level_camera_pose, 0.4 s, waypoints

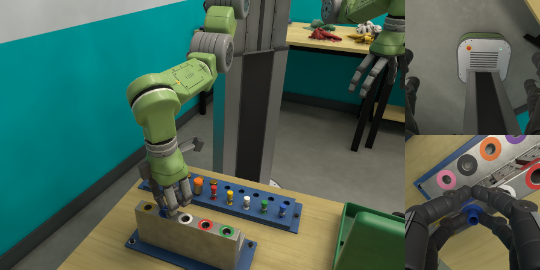R -67 466 487, 7 100 6, 59 0 -81, 0, tips 18 -7 146, 18 6 146, -18 14 147, -18 -13 147. L 476 312 773, 0 100 0, -92 0 -39, 126, tips 18 74 147, 18 -74 147, -18 -74 147, -18 74 147. Base. Camera 595, 0 51 86, 100 1 0
R483616372507600506559500419000t500500500i500500500m500500500r500500500 L619578443500600500408500461126t500500500i500500500m500500500r500500500 B500500500

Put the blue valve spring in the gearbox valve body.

R483616372507600505559500419014t500490501i500511500m500504499r500496499
